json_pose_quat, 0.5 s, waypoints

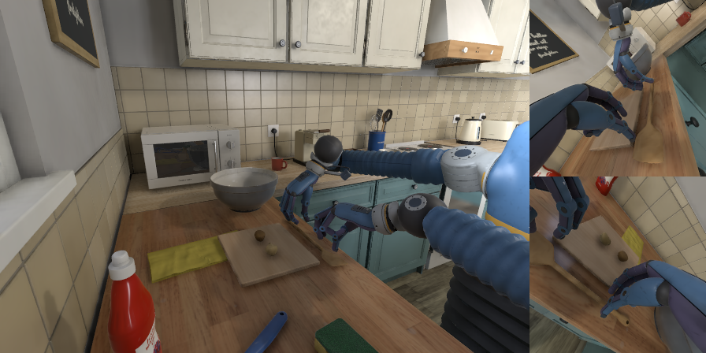R 584 -381 49, -3 -4 -100, 100 0 -3, 26, tips 15 21 144, 23 62 142, 6 62 142, -10 63 137. L 594 -214 63, 24 -44 -86, -42 76 -50, 29, tips 15 -20 144, 24 -64 142, 6 -64 142, -8 -32 71. Camera 961 269 416, -35 -89 -29, -93 37 -1
{"right": {"position": [0.584, -0.381, 0.049], "rotation": [0.002, 0.706, 0.707, -0.026], "gripper": 0.026, "thumb": [0.015, 0.021, 0.144], "index": [0.023, 0.062, 0.142], "middle": [0.006, 0.062, 0.142], "ring": [-0.010, 0.063, 0.137]}, "left": {"position": [0.594, -0.214, 0.063], "rotation": [0.064, -0.242, 0.935, -0.252], "gripper": 0.029, "thumb": [0.015, -0.020, 0.144], "index": [0.024, -0.064, 0.142], "middle": [0.006, -0.064, 0.142], "ring": [-0.008, -0.032, 0.071]}}

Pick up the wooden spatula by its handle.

{"right": {"position": [0.585, -0.379, 0.047], "rotation": [0.002, 0.707, 0.707, -0.024], "gripper": 0.027}, "left": {"position": [0.593, -0.214, 0.064], "rotation": [0.063, -0.242, 0.935, -0.252], "index": [0.023, -0.064, 0.142]}}
